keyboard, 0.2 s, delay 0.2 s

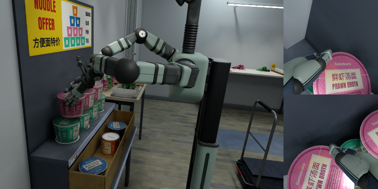R -331 322 1056, -23 52 -82, -41 72 57, 27, tips 50 78 70, 28 113 89, 5 123 93, -18 115 90. L -315 317 1014, -36 39 85, 52 -67 53, 25, tips 50 -79 70, 27 -112 90, 5 -121 95, -18 -110 93. Base. Camera 773, 2 29 96, 100 -7 0

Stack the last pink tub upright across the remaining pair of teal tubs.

R> r2 w3 e8 x2 L> a5 r2 w2 e8 x2
